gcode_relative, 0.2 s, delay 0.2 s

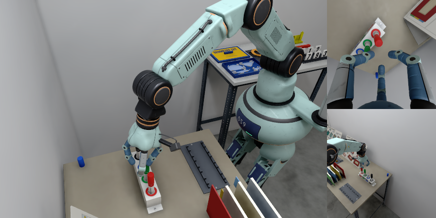R 623 138 162, 20 4 -98, 97 11 20, 38, tips 0 -27 146, 23 13 146, -23 14 146. Base. Camera 772 593 759, -34 -70 -63, -90 44 0

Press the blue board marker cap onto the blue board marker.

G91 G1 X25.5 Y-36.0 Z-8.7 A-0.1 B-2.1 C-1.7 S37.7
